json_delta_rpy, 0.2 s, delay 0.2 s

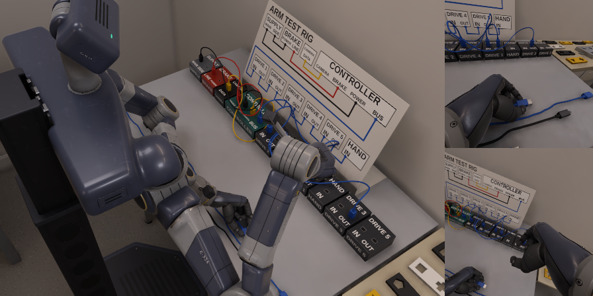R 385 -310 313, 0 34 -94, 100 1 0, 15, tips 15 26 125, 15 68 125, 6 43 74, -10 41 66, -22 39 60. L 301 -230 15, 1 -67 -74, -100 -3 1, 2, tips 15 -34 124, 16 -58 126, 6 -43 70, -10 -40 62, -20 -39 55. Base. Camera -115 -774 1117, 35 57 -74, 85 -53 0

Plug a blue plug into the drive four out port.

{"left": {"position": {"x": 0.3, "y": 0.4, "z": 18.5}, "grip": 0.00, "middle": {"middle_x": 0.1, "middle_y": -0.1, "middle_z": -1.5}, "little": {"little_x": -0.2, "little_y": 0.0, "little_z": -1.2}}}
